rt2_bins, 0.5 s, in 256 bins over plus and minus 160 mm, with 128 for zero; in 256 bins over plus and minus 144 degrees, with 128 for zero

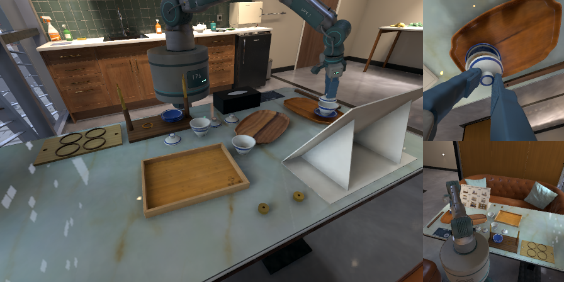R 756 263 857, 7 28 -96, -55 81 20, 24. Base. Camera 988 -703 1187, -60 57 -56, 71 71 -3

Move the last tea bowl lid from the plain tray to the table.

0 47 96 128 128 128 141 255 128 128 128
